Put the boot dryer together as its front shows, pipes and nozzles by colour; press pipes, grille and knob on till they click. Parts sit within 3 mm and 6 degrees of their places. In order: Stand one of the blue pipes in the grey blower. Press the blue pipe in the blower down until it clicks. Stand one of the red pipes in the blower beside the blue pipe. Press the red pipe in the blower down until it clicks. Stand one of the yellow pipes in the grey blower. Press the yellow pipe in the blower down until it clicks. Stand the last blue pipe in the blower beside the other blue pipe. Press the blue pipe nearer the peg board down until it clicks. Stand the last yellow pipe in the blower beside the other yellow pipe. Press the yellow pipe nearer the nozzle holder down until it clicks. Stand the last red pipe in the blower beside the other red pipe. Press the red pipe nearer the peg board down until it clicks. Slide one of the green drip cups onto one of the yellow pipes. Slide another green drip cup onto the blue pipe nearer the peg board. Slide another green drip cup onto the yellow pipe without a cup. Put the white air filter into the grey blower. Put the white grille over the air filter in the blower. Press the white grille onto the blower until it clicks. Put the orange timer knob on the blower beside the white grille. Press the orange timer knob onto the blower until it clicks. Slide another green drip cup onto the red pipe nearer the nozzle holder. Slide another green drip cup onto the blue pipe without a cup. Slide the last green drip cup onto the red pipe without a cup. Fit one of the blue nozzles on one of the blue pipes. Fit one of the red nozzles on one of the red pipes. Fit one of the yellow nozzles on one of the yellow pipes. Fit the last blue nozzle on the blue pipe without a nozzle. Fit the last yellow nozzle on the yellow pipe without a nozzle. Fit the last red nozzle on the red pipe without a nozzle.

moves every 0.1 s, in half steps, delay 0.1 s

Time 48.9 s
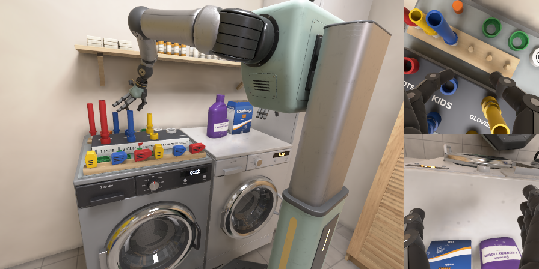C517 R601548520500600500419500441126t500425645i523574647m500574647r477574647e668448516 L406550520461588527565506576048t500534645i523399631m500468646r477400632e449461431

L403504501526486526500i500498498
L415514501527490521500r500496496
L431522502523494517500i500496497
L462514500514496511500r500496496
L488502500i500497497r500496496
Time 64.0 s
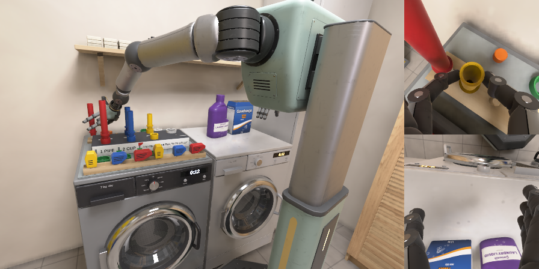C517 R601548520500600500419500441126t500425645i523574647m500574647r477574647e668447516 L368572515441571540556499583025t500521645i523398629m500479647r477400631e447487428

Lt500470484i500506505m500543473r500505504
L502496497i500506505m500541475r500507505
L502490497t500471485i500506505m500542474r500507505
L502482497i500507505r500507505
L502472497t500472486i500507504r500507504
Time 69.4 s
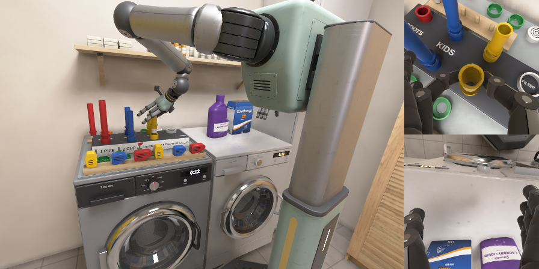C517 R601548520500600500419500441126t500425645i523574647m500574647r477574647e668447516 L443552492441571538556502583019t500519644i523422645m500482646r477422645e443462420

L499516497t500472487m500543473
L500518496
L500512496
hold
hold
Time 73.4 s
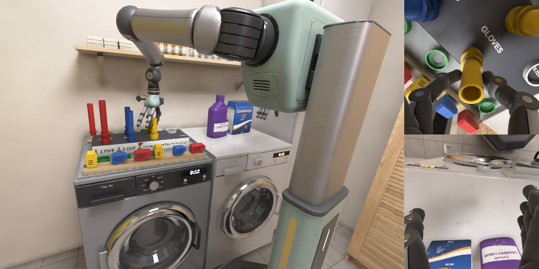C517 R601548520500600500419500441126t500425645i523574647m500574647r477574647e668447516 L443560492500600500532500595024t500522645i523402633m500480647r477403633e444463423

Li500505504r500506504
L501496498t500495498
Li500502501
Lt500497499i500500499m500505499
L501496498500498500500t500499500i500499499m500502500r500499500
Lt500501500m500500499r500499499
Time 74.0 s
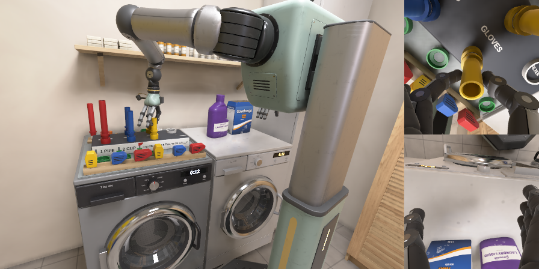C517 R601548520500600500419500441126t500425645i523574647m500574647r477574647e668447516 L443560492500600500532500595024t500522645i523408638m500480647r477409638e444463422

Li500499500m500500499
L499498497500502500500t500501500m500500499
L499496497t500502500m500499500
L500490496t500504500m500497500r500499500
L502474497t500506500i500497498m500494500r500496498
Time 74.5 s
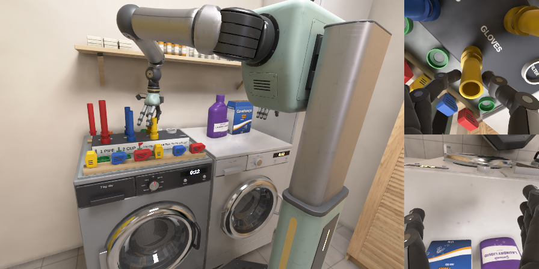C517 R601548520500600500419500441126t500425645i523574647m500574647r477574647e668447516 L443559492500600500532500595027t500523646i523406637m500479647r477408637e444462423

L499454497502500501500t500508500i500494495m500491500r500494496e506466499
L487430501504504505500t500508499i500493494m500492500r500493495e510442495
L472416506507508511500i500496497r500494495
L446428511513512517500i500496497
L422454512518514521500i500496496r500497498
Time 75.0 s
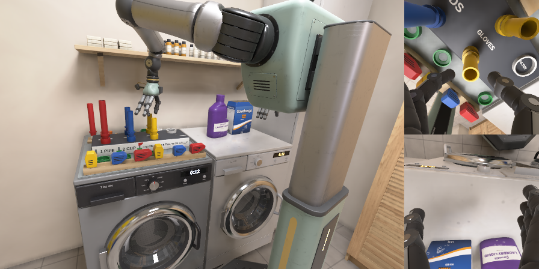C517 R601548520500600500419500441126t500425645i523574647m500574647r477574647e668448516 L440545493496600503535499594045t500532645i523402633m500469647r477400632e445452420

L404476511521516520500i500497497
L398488512521516520500i500497497e482514465
L398494509520514522500
L398498509520514522500r500498498
L399498510521514523500r500498498
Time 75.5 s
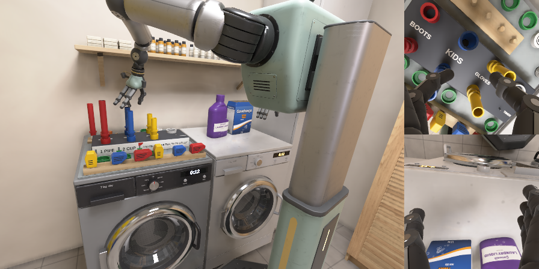C517 R601548520500600500419500441126t500425645i523574647m500574647r477574647e668448516 L414538498479595522549491587048t500534645i523401632m500468647r477399631e441451411

L402500510518514523500
L401502511518514523500
L399504510517512522500
L399504510516512524500
L400504513514514523500
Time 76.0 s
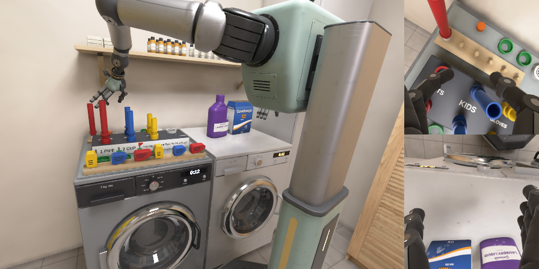C517 R601548520500600500419500441126t500425645i523574647m500574647r477574647e668448516 L386538502464584541562489578048t500534645i523401632m500468647r477399631e438457405

L399502515511514524500
L407500517510514522500
L420508518504514519500
L434514518499514516500
L465508514498508511500
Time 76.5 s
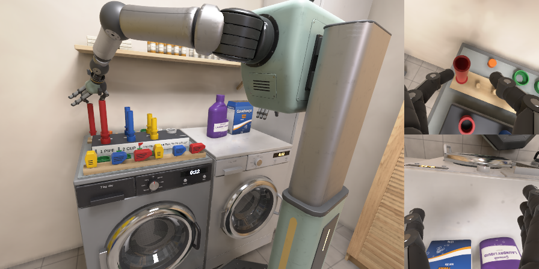C517 R601548520500600500419500441126t500425645i523574647m500574647r477574647e668448516 L359539506455572552573496568048t500534645i523401632m500468647r477399631e438466411

hold
L504498498
hold
L503500495t500498500i500497497m500502500r500498498
L502512497t500495500m500506500
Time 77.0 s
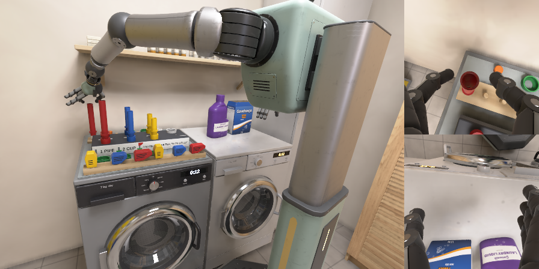C517 R601548520500600500419500441126t500425645i523574647m500574647r477574647e668448516 L355541508454571553575500566048t500534645i523401632m500468647r477399631e440470416

L500524496
L503528495t500495500m500506500
L503524495t500495500m500506500
L501520494t500495500m500506500
L503516495t500495500m500506500
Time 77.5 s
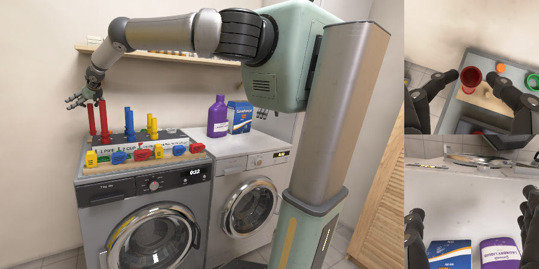C517 R601548520500600500419500441126t500425645i523574647m500574647r477574647e668448516 L355547508453571553575500566035t500528645i523401633m500476647r477400631e440473416

L502512497t500495500m500506500
L502506497t500495500m500506500
Lt500495500m500503500
Lt500490497i500498498m500517493r500499499
Lt500479491i500501500m500533482r500502501
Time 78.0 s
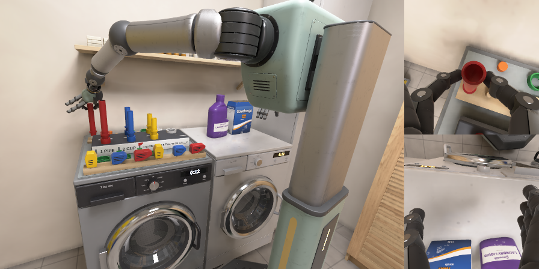C517 R601548520500600500419500441126t500425645i523574647m500574647r477574647e668448516 L355549507453571553575500566024t500523645i523401633m500481648r477400631e440475416

Lt500471485i500503503m500544471r500505504
Li500504503r500506505
Lt500471485i500504503m500543472r500504503
L503492499i500504503r500503502
L501486498t500472486i500505503m500544472r500503502
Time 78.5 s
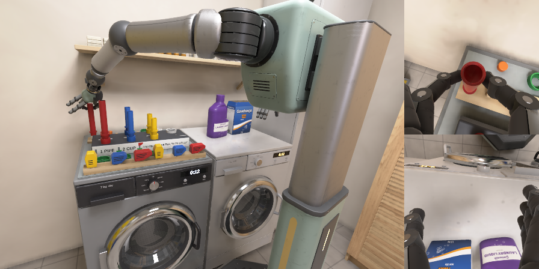C517 R601548520500600500419500441126t500425645i523574647m500574647r477574647e668448516 L355550507453571553575500566020t500520644i523407637m500483646r477408638e440475416

L501476498
L502470497r500503502
L503460495i500504502
L506454494i500506503
L516450489499500497500
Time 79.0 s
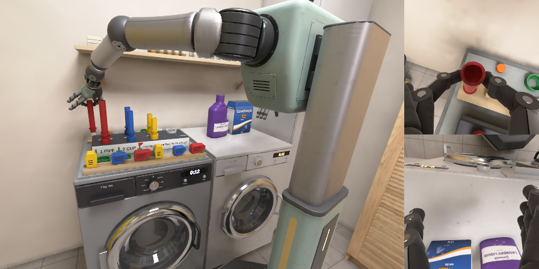C517 R601548520500600500419500441126t500425645i523574647m500574647r477574647e668448516 L354544507453571553575500566020t500520644i523413641m500483646r477412640e439471415

L531452481i500505503
L545456466i500505502
L555462457501502498500
L553466457
L545470466500500500500
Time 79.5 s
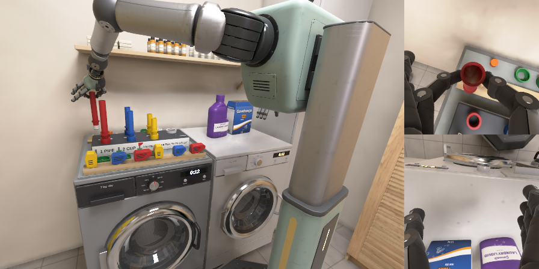C517 R601548520500600500419500441126t500425645i523574647m500574647r477574647e668448516 L363532501454571554576499565020t500520644i523421645m500483646r477412641e436460401

L533482478
L522492488499500502500
L511496493
hold
hold
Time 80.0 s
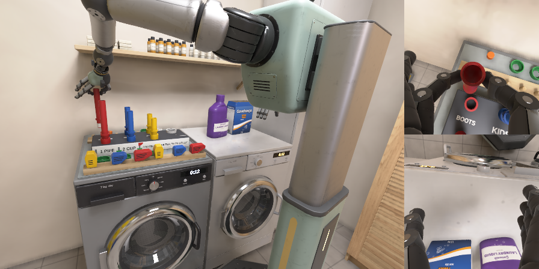C517 R601548520500600500419500441126t500425645i523574647m500574647r477574647e668448516 L371528496454571553576500565020t500520644i523422645m500483646r477412641e435456391

hold
L512498489
L523500482
L530500479502500501500
L529500480501500503500
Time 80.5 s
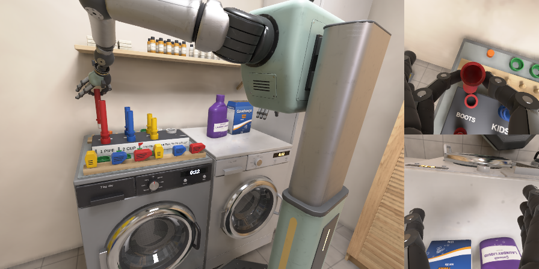C517 R601548520500600500419500441126t500425645i523574647m500574647r477574647e668448516 L373528494454571553576500565020t500520644i523422645m500483646r477412641e435456388

L523502482
L521502485
L517502487
L515500491
L511500490
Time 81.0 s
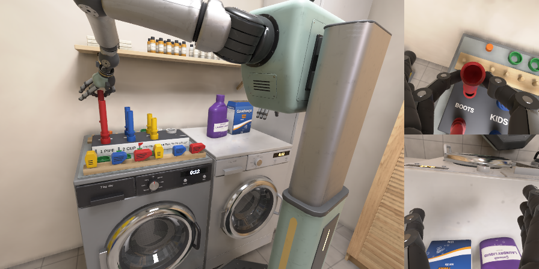C517 R601548520500600500419500441126t500425645i523574647m500574647r477574647e668448516 L379529490453570553576501565020t500520644i523422645m500483646r477412641e435456382

L509502494e498512496
L505506496e497518498
L502512497
L501516498
L501516498501500503500
